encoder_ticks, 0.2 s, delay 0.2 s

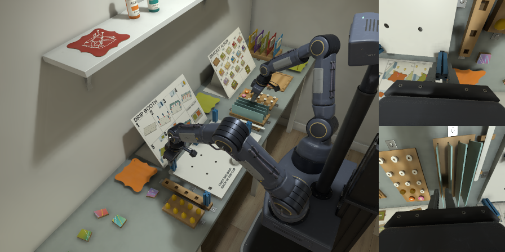R joints 7 17 -18 107 -11 35 -18, 452 -381 82, 26 0 -97, 0 100 0, 14. L joints -7 40 -7 85 -23 43 15, 593 210 69, 26 0 -97, 0 100 0, 23. Torso joints 470. Base. Camera 12 834 1097, 43 -58 -69, -83 -55 -6
2131,2245,1845,3261,1919,2449,1843,14,1967,2503,1966,3012,1790,2535,2216,23,470,0,0,2048

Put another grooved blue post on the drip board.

2131,2245,1845,3261,1919,2448,1843,14,1972,2520,1962,3019,1787,2510,2220,0,470,0,0,2048
